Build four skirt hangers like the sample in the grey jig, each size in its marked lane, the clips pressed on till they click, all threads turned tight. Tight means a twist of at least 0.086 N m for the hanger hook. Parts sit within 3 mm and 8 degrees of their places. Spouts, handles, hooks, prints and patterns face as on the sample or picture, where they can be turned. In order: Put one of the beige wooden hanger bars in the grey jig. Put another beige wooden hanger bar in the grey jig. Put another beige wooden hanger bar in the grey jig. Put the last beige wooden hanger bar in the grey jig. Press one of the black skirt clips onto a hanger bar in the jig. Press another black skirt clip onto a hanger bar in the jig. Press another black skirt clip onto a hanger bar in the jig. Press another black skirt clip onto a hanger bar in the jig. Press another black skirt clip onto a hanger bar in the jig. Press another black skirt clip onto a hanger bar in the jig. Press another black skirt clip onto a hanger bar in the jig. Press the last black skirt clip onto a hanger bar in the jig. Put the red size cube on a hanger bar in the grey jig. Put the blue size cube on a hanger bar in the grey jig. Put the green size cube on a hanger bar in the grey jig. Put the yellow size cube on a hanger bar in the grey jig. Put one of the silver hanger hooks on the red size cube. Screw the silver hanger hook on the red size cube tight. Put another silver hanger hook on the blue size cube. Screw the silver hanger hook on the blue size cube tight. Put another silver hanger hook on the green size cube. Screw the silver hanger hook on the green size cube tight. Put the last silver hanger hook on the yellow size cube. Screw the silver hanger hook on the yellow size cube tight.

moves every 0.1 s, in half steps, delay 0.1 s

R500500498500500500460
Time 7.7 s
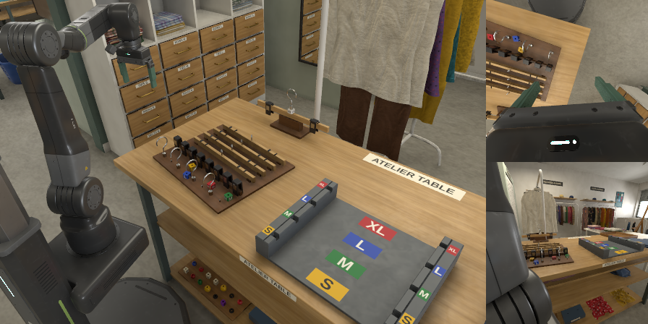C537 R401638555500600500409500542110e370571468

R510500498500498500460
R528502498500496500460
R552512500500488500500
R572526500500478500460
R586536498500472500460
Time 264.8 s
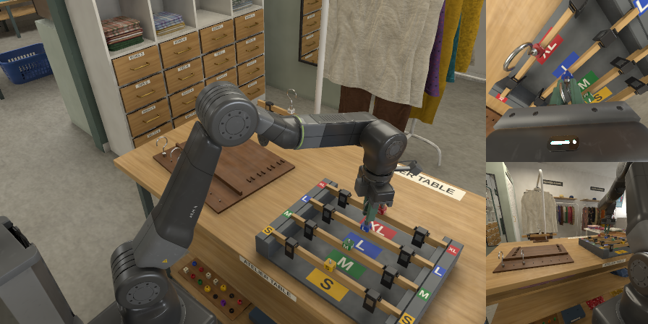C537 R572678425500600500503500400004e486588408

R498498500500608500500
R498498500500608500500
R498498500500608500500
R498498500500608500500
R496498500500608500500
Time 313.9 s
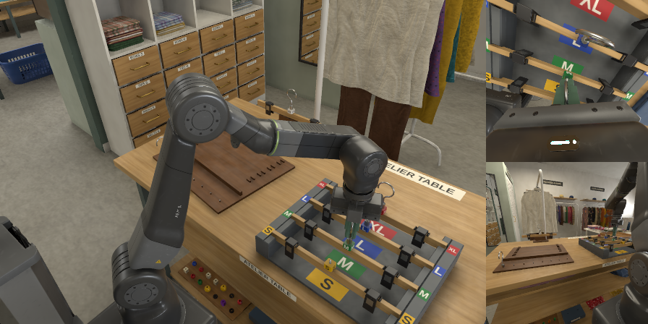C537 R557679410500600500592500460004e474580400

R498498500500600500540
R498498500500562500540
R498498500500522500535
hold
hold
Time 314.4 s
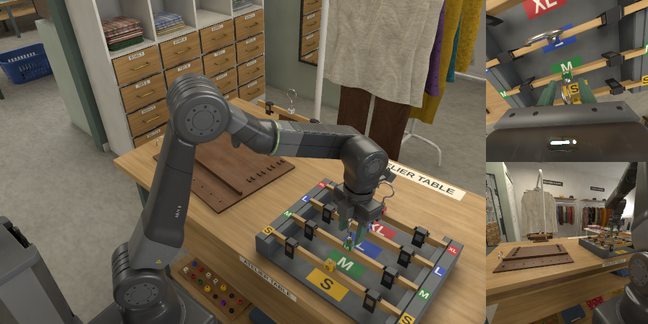C537 R557679410500600500554500416054e474580400

hold
hold
R496498500500454498500
R496498500500408498500
R498498500500392500500
R498498500500392500500
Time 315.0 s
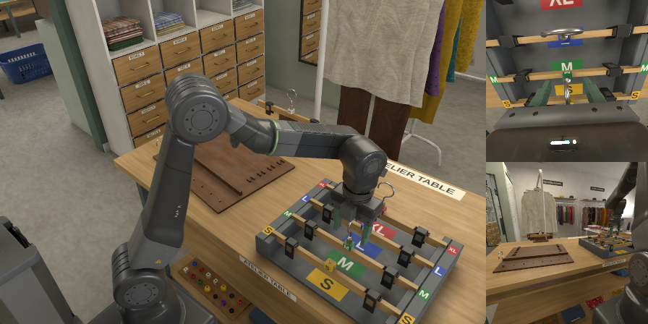C537 R557678410501600500579499439064e474580399

R498500498500392500500
R498498498500392500500
R498498500500392500500
R496498500500392500500
R496498500500392500500
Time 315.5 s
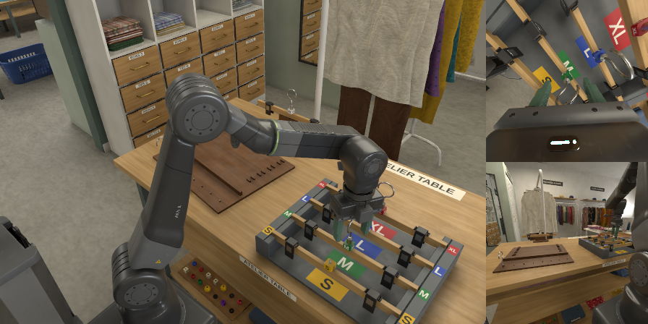C537 R557678410500600500593500538064e474580399

R498498500500392500500
R498498500500392500500
R498500500500392500500
R498500500500392500500
R498498500500392500500
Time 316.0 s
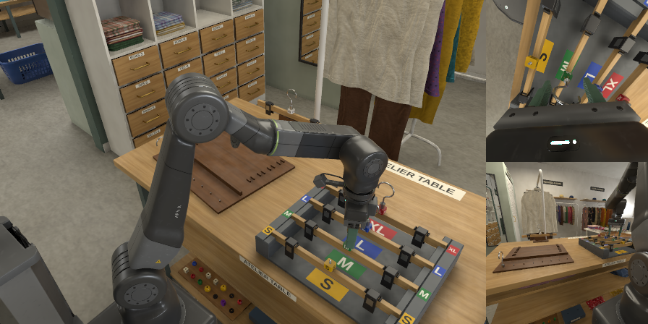C537 R557679410500600500514500599064e474580399

R498498500500392498500
R498498500500392498500
R496498500500392500500
R498498500500392500500
R498498500500392500500
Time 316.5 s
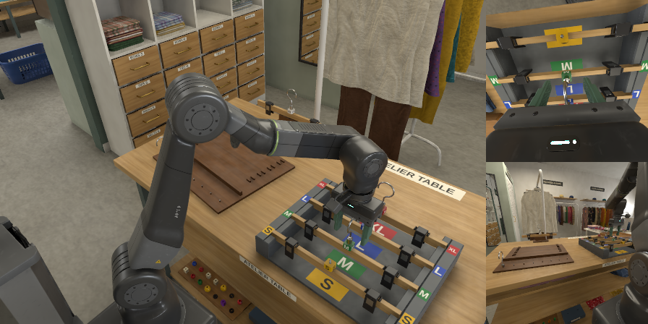C537 R557679410500600500422500562064e474580399

R498498500500392498500
R498498500500392498500
R496498500500392500500
R498500500500392500500
R498500500500392498500
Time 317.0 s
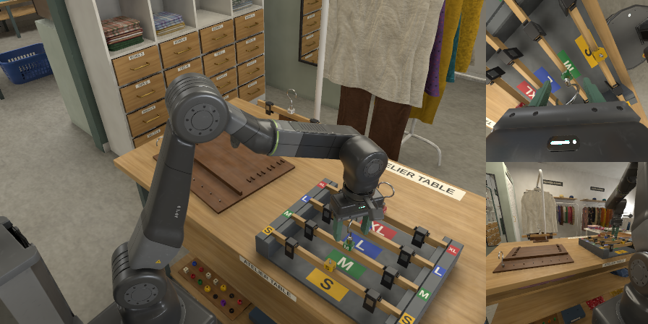C537 R557678410500600500407500464064e474580399

R498498500500392498500
R496496500500392500460
R498498500500392500460
R498500500500400498460
R498498500500438498500
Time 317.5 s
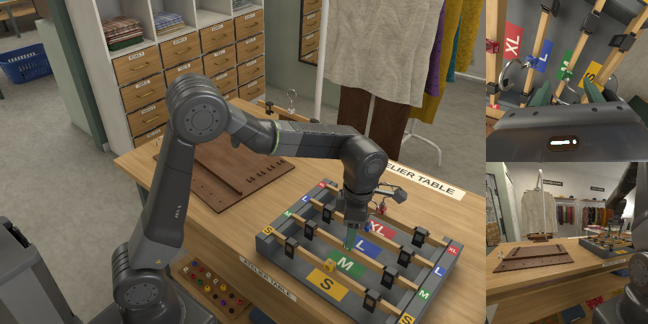C537 R557678410500600500484500401064e474580399

R498498500500486500460
R498498500500542500466
R498498500500588500500
R496498500500606500500
R498498500500608500500
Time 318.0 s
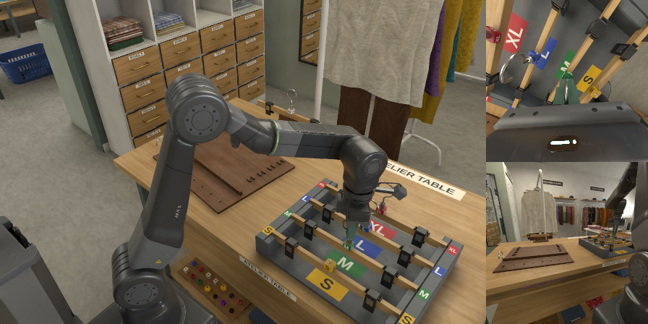C537 R557679410500600500477500403004e474580399

R498498500500608500500
R498498500500608500500
R496498500500608500500
R498498500500608500500
R498498500500608500500
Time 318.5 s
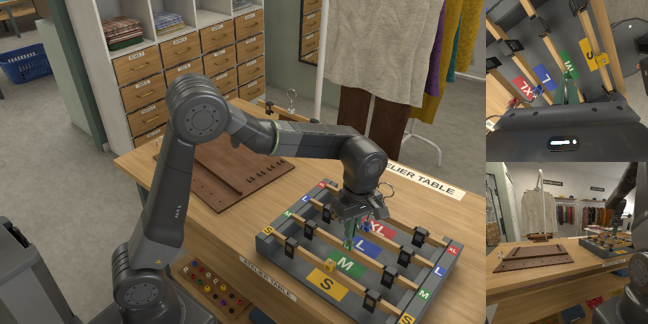C537 R557679410500600500405500470004e474580399

R498498500500608500500
R498498500500608500500
R498498500500608500500
R498498500500608500500
R498498500502608500500
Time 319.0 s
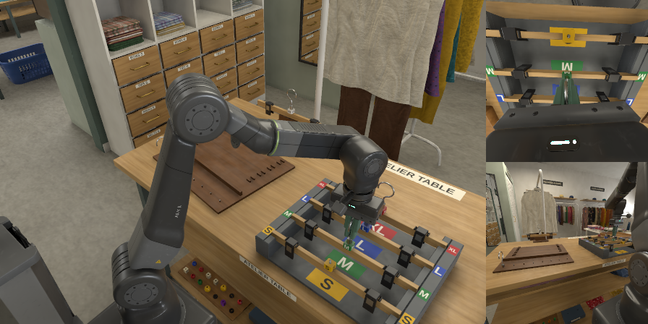C537 R557679410500600500426500567004e474580400

R498498500502610498500
R498498500500610500500
R498498500500608500500
R498498500500608500500
R498498500502608500500
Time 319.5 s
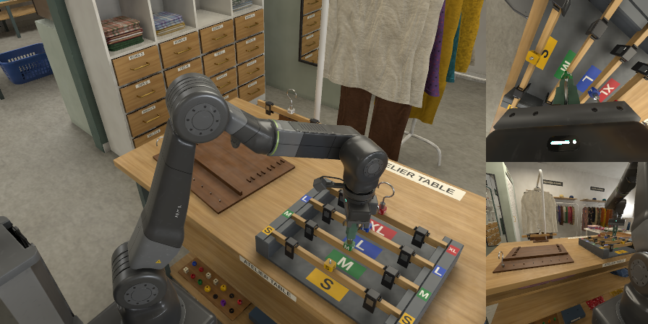C537 R557679410500600500521500598004e474580400

R498498500500608500500
R498498500500608500500
R498498500500608500500
R496498500500608500500
R496498500500608500500
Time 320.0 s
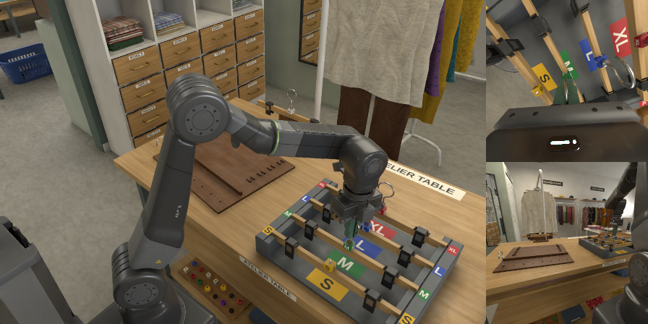C537 R557679410500600500595500531004e474580400

R498498500502608500500
R498498500502608500540
R498498500500608500540
R496498500500600500540
R496498500500562500540
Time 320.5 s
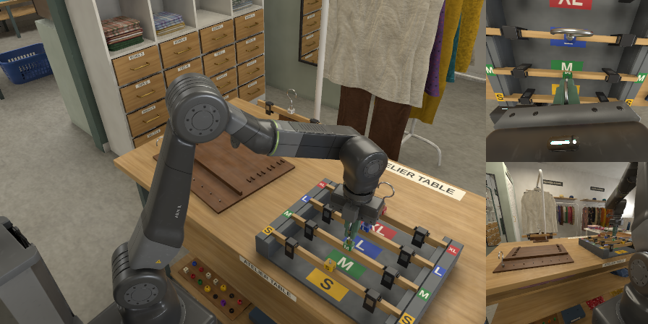C537 R557679410500600500575500434004e474580399

R498496500500522500540
R498498500500504500537
hold
hold
hold
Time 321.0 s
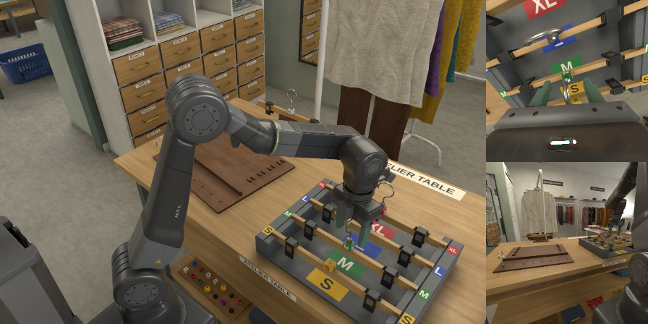C537 R557679410500600500554500416064e474580399

R498498500500452500500
R498498500500406500500
R498498500500394500500
R498498500500392500500
R498498500500392500500
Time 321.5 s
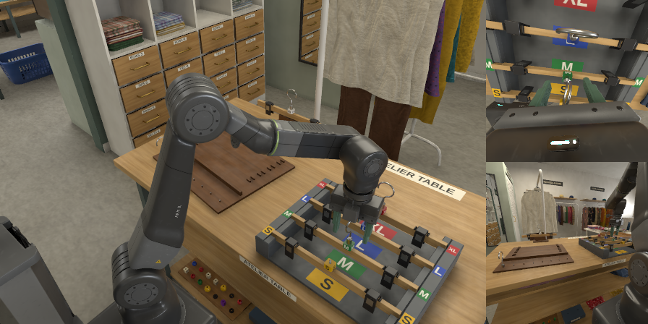C537 R557679410500600500590500457064e474580399

R498498500500392498500
R498498500500392498500
R496498500500392500500
R496500500500392500500
R498500500500392500500
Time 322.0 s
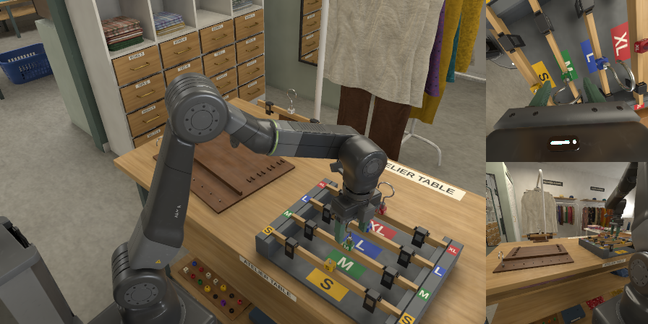C537 R557678410501600500583499556064e474580399

R498498500500392500500
R498498500500392500500
R498498500500392500500
R498498500500392500500
R498498498500392500500
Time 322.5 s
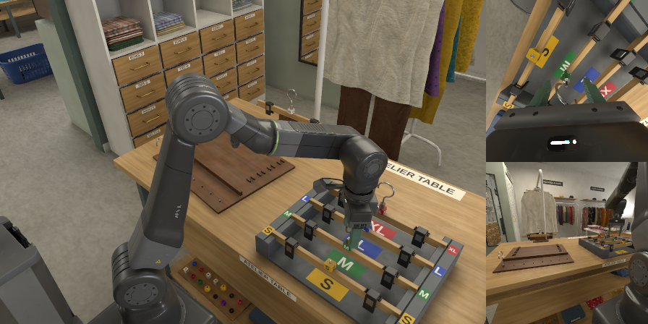C537 R557679410500600500493500600064e474580399

R498498498500392498500
R498498500500392498500
R496498500498392500500
R496498500498392500500
R498498500500392500500
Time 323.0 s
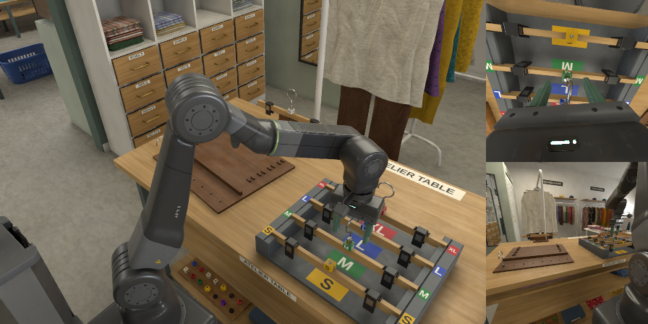C537 R557678410500600500411500545064e474580399

R498498500500392500500
R498500500500392498500
R498500500500392498500
R498498500500392500500
R498498500500392500500
